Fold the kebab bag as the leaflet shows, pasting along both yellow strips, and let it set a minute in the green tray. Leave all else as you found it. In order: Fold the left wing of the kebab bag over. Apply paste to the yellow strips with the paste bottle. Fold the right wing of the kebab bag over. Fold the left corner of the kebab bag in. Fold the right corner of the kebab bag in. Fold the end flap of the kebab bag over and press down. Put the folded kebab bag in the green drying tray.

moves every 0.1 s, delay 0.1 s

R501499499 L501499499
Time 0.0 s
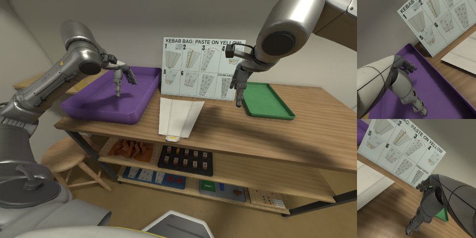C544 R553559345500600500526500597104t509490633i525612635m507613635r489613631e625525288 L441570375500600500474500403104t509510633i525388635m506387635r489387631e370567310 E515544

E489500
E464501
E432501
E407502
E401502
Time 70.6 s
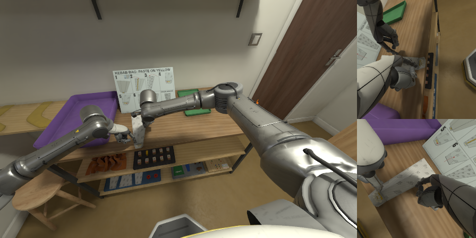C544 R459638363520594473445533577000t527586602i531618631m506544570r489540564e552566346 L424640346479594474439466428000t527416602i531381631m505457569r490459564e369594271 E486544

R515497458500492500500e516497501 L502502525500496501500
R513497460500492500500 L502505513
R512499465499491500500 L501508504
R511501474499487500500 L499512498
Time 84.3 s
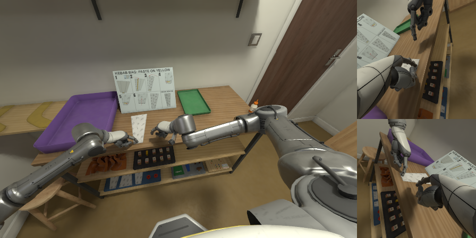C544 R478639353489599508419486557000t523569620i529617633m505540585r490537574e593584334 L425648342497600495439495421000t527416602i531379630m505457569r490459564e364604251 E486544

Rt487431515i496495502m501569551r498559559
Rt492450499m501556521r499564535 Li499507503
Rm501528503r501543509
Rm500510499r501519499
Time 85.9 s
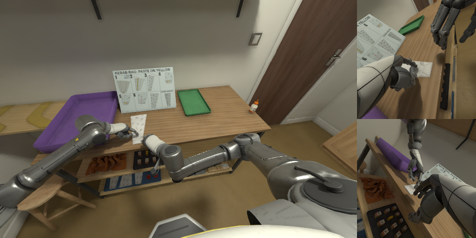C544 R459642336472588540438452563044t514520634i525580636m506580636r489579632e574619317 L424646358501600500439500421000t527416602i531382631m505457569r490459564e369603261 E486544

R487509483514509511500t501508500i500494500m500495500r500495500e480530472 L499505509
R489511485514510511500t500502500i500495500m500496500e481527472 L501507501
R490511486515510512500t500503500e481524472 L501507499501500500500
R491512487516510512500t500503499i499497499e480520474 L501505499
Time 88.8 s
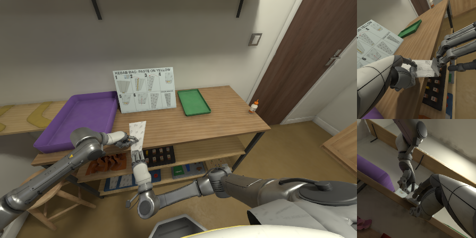C544 R445650328468541586486409538026t515529634i525572636m506571635r489572632e548638294 L426650344503600504439505421000t527416602i531381631m505457569r490459564e365607247 E486544

R501499500499500499500 L499502508
R503498500494499497500 L499502513
R506497500487497493500 L498502517i498504502
R508494499481496490500 L497502519
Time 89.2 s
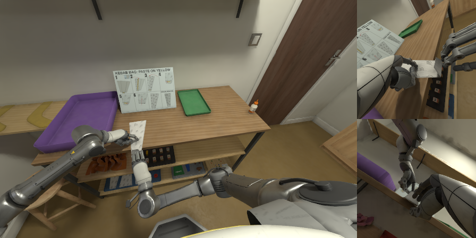C544 R447650328470553579479415549026t515529634i525572636m506571635r489572632e551638295 L425649350504600504439505421000t527416602i533384632m505457569r490459564e366607251 E486544

R508492500478495488500e516498505 L497503520i497502501
R508489501475495487500e511496508 L497503519
R508488503473494485500e505495510 L497503518i496501501
R507487504471494484500e498493513 L497503515i496501500
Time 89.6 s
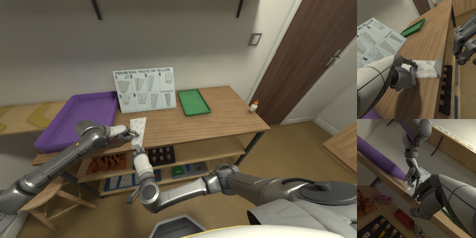C544 R450648328478583552460444573026t515529634i525571636m506571635r489572632e556637297 L423649358504600504438505421000t527416602i532383632m505457569r490459564e368605257 E486544

R507486506471494484500e490489518 L498503511i496501500
R505486508471494485500e485486521 L499503505
R504487509472494485500e481484522 L499504501i498501501
R503488509475494486500e480480526 L500505499
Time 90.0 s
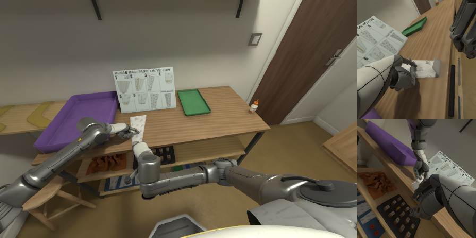C544 R452644330493598518447481583026t515529634i525571636m506571635r489572632e551632305 L423650360504600504439505421000t527416602i530381631m505457569r490459564e369605259 E486544

R502489509478495488500e485472534
R501491510482496490500e490469536 L501505499
R501493509486497492500e494471531
R501496505492499496500e497483518
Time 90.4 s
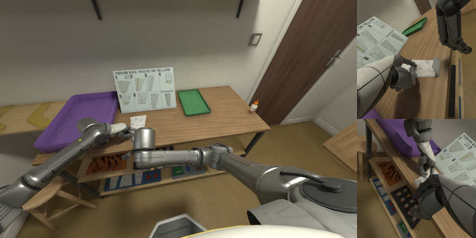C544 R453641332508599490441513579026t515529634i525571636m506571635r489572632e547621318 L423650360504600505439506421000t527416602i530380631m505457569r490459564e369605259 E486544

hold
Li499504501
hold
Rt500501500i500501500
Rt501508500i501514501m500506502r500501500 Li499505502
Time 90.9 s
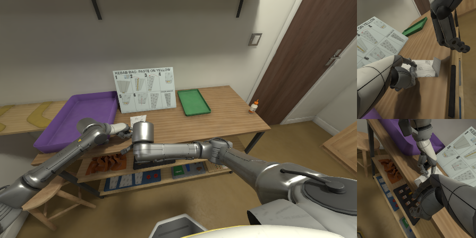C544 R453640333508599489441514580026t515529634i525572636m506571635r489572632e547619319 L423650360504600505439506421000t527416602i531380630m505457569r490459564e369606259 E486544

Rt506531495i503539497m501531505r499513502
Rt511556482i504566481m500565496r497546499 Li500505502
Rt513562469i503563472m499577478r495563489
Rt509542475i501540475m498553476r493565472
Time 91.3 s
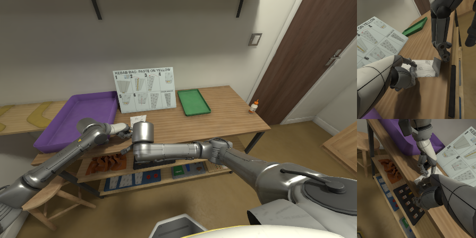C544 R453640333508599489441514580039t525582620i529638620m506636633r486617631e547619319 L423650360504600505439506421000t527416602i531380631m505457569r490459564e369606259 E486544

Rt506523480 Li499506502
Rt501505495i500503497m499509491r498511491
Ri500496504m500496503r500498501
Rt499494503i501485513m500446521r501474517
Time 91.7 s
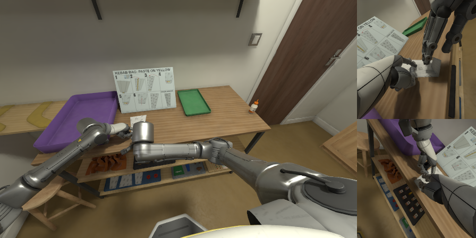C544 R453640333508599489441514580035t530601604i529650611m505656619r482649612e547619319 L423650360504600505439506421000t527416602i531381631m505457569r490459564e369606259 E486544

Rt498490501i503481515m501395500r505419513
Rt498486498i503478515m501399453r507394472 Li499506503
Rt498488498i501484509m500443438r506424437
Rt499495498i500490505r503473443
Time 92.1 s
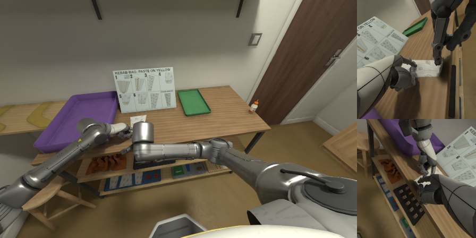C544 R453640333508599489441514580000t528588602i532625628m506543580r489539577e547619319 L423650360504600505439506421000t527416602i531381631m505457569r490459564e369606259 E486544

Rt499496502i499492504 Li500506502
Rm500500496r500501493
Rt500498501 Li500505502
Rt500499499i500499500 Li500506502
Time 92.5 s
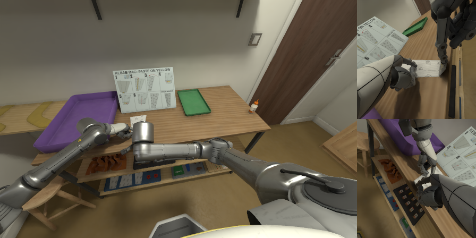C544 R453640333508599489441514580000t527586603i531619631m506543576r489541564e547619319 L423650360504600505439506421000t527416602i531381631m505457569r490459564e369606259 E486544

Rm500500497
R501499499
R502495497 Li499506502
R502491494m500500497
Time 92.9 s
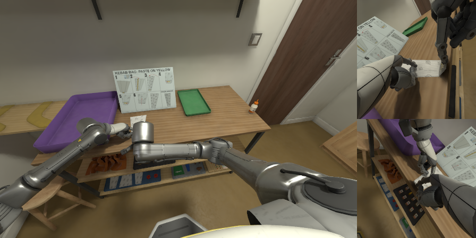C544 R453640332508599489441514580000t527586602i531619631m505543574r489541563e547619319 L423650360504600505439506421000t527416602i531381631m505457569r490459564e369606259 E486544

R503495488500500499500
R504504482
R504514484m501500497 Li499507502
R503519491
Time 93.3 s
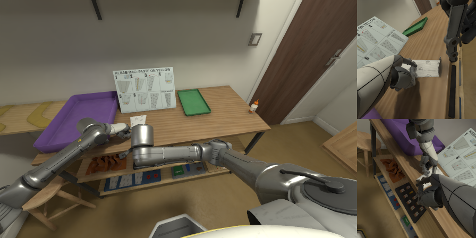C544 R454641326509599489441514580000t527586602i531619631m505543572r489541563e547621317 L423650360504600505439506421000t527416602i531381631m505457569r490459564e369606259 E486544

R501516502
R499510509
R498501510m500500498
R499494508
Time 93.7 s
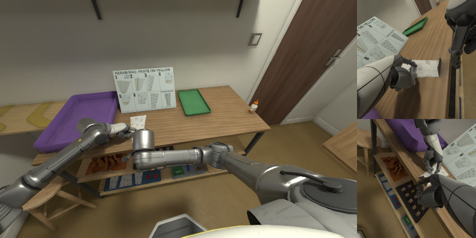C544 R454645329509599489441515580000t527586602i531619631m506544571r489541563e548622316 L423650360504600505439506421000t527416602i531381631m505457569r490459564e369606259 E486544

R499490508
R499490511m500500498
R498494514502500502500
R499500515504500504500
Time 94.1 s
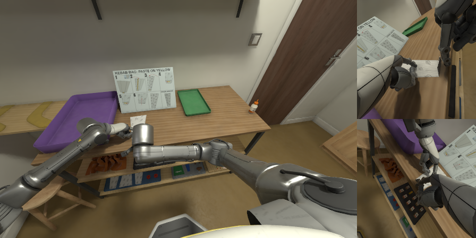C544 R453642334508599490441512580000t527586602i531619631m506544571r489541563e547620319 L423650360504600505439506421000t527416602i531381631m505457569r490459564e369606259 E486544

R500505516504500503500
R501507515 Li499508503
R500509510e504498503
R501510504e504500500
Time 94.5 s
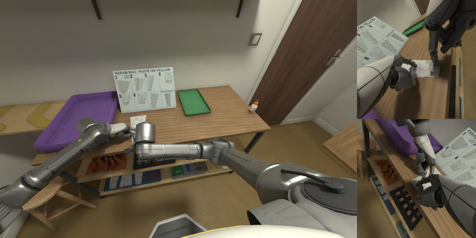C544 R452645339506600493441509580000t527586602i531619631m506544571r489541563e549619319 L423650360504600505439506421000t527416602i531381631m505457569r490459564e369606259 E486544

R502511499e504503497
R503511497e504504495
R503510497e503504497
hold
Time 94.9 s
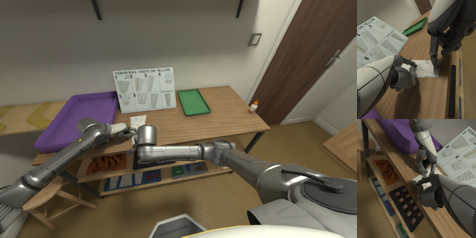C544 R452648339504600495440506580000t527586602i531622629m506544571r489541563e551621319 L422650360504600505439506421000t527416602i530381631m505457569r490459564e369606259 E486544

hold
R501506500i501496502 Li500508503
R500502501i501496502 Li500508503
R499497502i500495502
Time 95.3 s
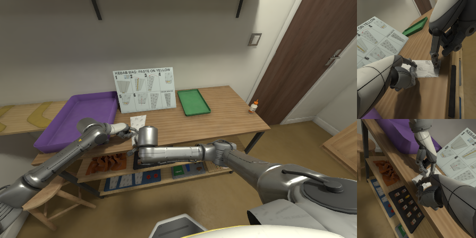C544 R453647339503600495441506580000t527586602i531621630m506544571r489541563e551621318 L422650360504600505439506421000t527416602i531381631m505457569r490459564e369606259 E486544

R499493502i500494502 Li500508502
R500491501
R500489499494500495500i500498501
R499488498488500491500i500502500
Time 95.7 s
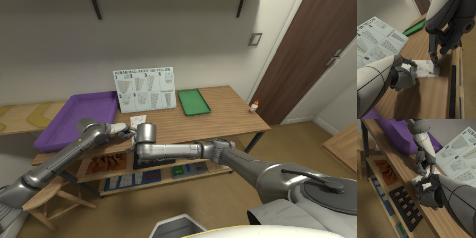C544 R452644339509599489441514580000t527586602i531616632m506544571r489541563e548619320 L423650360504600505439506421000t527416602i531381631m505457569r490459564e369606259 E486544

R498488498485500489500i500503499e478477517
R498490498486500489500e482472520
R499496500491500493500e489480514
R501504500e496494504 Li499508503
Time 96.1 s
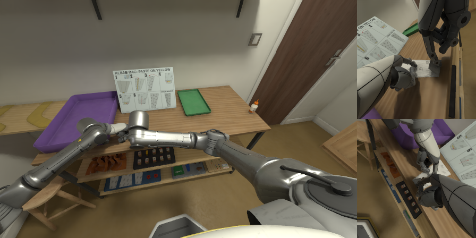C544 R452641338521594473444534575000t527586602i531618631m506544571r489541563e542610326 L423650360504600505439506421000t527416602i532381631m505457569r490459564e369606259 E486544

R502511498e502504498
R504515496e504506496
R504515496
hold
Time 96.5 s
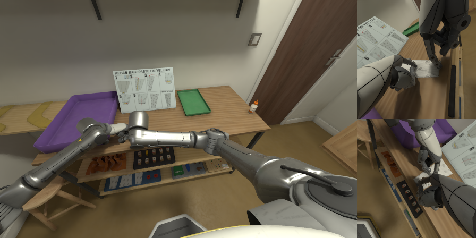C544 R452643338517596476443530577000t527586602i530620630m506544571r489541563e543612326 L422650360504600505439506421000t527416602i530381631m505457569r490459564e369606260 E486544

hold
Ri501498501
Li500508503
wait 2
R501504501i502498501
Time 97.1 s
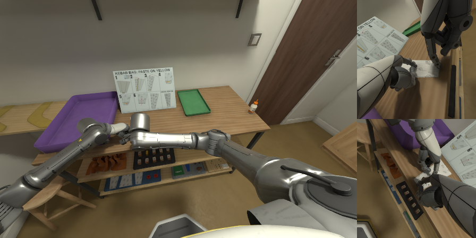C544 R452643338516596477443528577000t527586602i530619631m506544571r489541563e544612326 L422650360504600505439506421000t527416602i531381631m505457569r490459564e369606260 E486544

R500497502
R500491502
R500488500498500497500
R499494499504500503500i499501500
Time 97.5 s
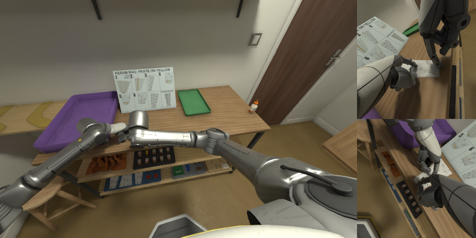C544 R452641338519594474444533576000t527586602i532617632m506544571r489541563e542610326 L423650360505600505439507421000t527416602i532382631m505457569r490459564e369606259 E486544

R498504498510500508500
R498511498514500510500
R497513498514500510500
R498513498509500507500
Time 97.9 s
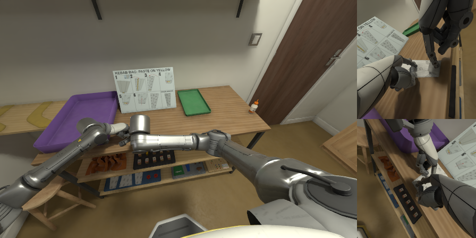C544 R450644338508599490441513580000t527585602i531619632m506544571r489541563e547614323 L423650360504600505439506421000t527416602i531382631m505457569r490459564e369606259 E486544

R500512499 Li499507502
R502512499
R503511498i500501499
R503510497
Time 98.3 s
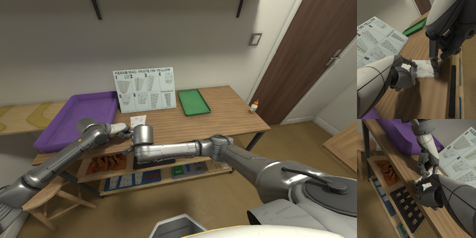C544 R450647338505600494441508580000t527585602i531620631m506544571r489541563e549617321 L423650360504600505439506421000t527416602i531381631m505457569r490459564e369606259 E486544

Ri500499500
Ri500496501
hold
hold
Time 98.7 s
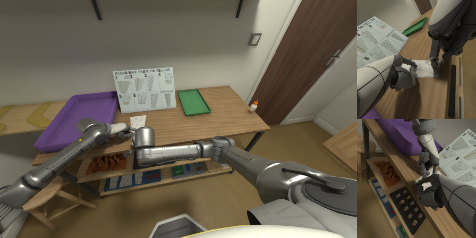C544 R450648338503600495441505580000t527585602i531621629m506544571r489541563e550618321 L423650360504600505439506421000t527416602i531381631m505457569r490459564e369606259 E486544

R501505500
R500501501
R500495502i501496502
R500490502i500496502
R502487501i500496502
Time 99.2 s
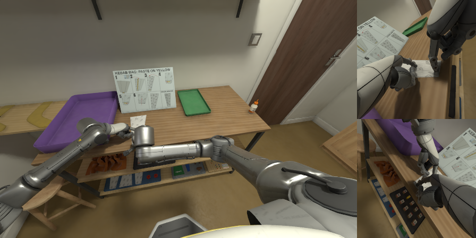C544 R450645338505600493441508580000t527585602i531617631m506544571r489541563e549617322 L423650360504600505439506421000t527416602i532382631m505457569r490459564e369606259 E486544

R511491501i500500501
R519499503i500501500e517498503
R516506503i500502499
R508510501
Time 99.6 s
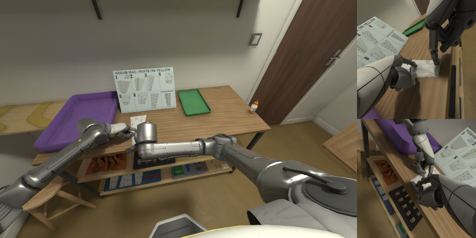C544 R455645339505600493441509580000t527585602i531618631m506544571r489541563e553616323 L423650360504600505439506421000t527416602i531382631m505457569r490459564e369606259 E486544

R502511498
R502511497
R503509498
R502508499
